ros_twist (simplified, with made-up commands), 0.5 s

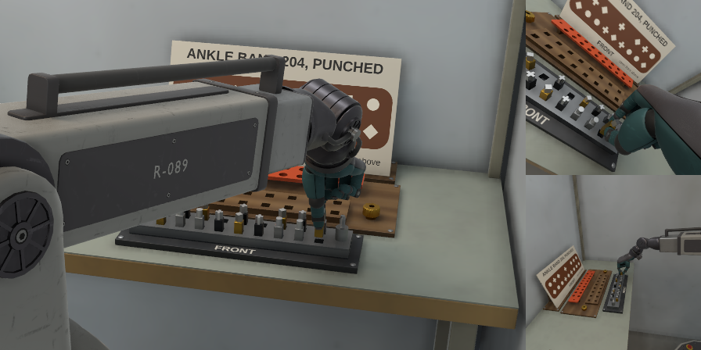R 695 39 55, 3 1 -100, 94 33 3, 0, tips 15 43 121, 16 65 122, 7 33 71, -8 29 64, -17 31 56. Base. Camera -280 -465 604, 78 48 -41, 53 -84 3

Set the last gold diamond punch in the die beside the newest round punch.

twist: {linear: {x: -0.009, y: -0.005, z: -0.017}, angular: {x: 0.06, y: -0.15, z: 0.00}}
gripper: {position: 0.001}
thumb: {thumb_x: 0.000, thumb_y: 0.000, thumb_z: 0.000}
index: {index_x: 0.000, index_y: 0.000, index_z: 0.000}
middle: {middle_x: 0.000, middle_y: 0.000, middle_z: 0.000}
ring: {ring_x: 0.000, ring_y: 0.000, ring_z: 0.000}
little: {little_x: 0.000, little_y: 0.000, little_z: 0.000}
cmd_vel: {linear: {x: 0.000, y: 0.000}, angular: {z: 0.000}}
